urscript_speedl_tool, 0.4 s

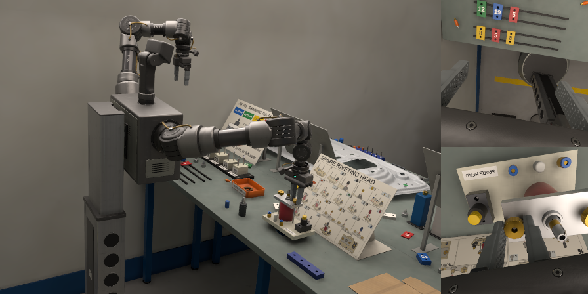R 361 816 1848, 0 100 0, -61 0 80, 23. L -157 499 2482, 0 100 0, 47 0 -88, 110. Base. Camera 961, 2 32 95, 100 -7 0

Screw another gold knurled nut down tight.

speedl(in_tool([0.000, 0.000, 0.000, 0.00, 0.00, 1.08]), a=5) # right
rq_move(174) # right
speedl(in_tool([0.000, 0.000, 0.000, 0.00, 0.00, 0.00]), a=5) # left
rq_move(0) # left
set_base([0.000, 0.000, 0.000])
